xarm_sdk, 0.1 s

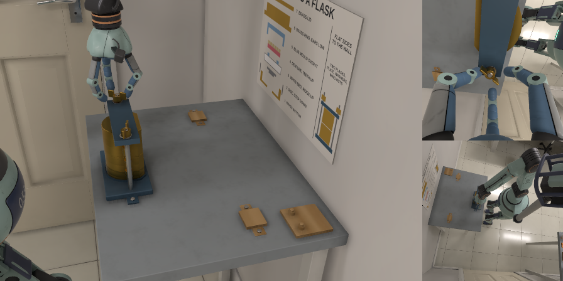R 285 136 174, 0 0 -100, -93 36 0, 45, tips 0 -30 146, 27 16 147, -27 15 146. Base. Camera 245 -788 605, 24 82 -53, 96 -27 3
arm.set_servo_cartesian([285.2, 135.5, 173.5, -179.9, 0.0, -110.9])
arm.set_gripper_position(272)
arm.move_thumb(0.0, -29.6, 146.4)
arm.move_index(27.2, 15.7, 146.6)
arm.move_middle(-27.1, 15.4, 146.5)
base.move(0.0, 0.0, 0.0)

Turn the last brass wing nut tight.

arm.set_servo_cartesian([266.2, 118.5, 172.4, -179.5, 0.0, -109.0])
arm.set_gripper_position(277)
arm.move_thumb(0.0, -31.4, 147.3)
arm.move_index(27.6, 16.1, 146.2)
arm.move_middle(-27.0, 15.3, 146.1)
base.move(-0.1, -0.1, 0.0)
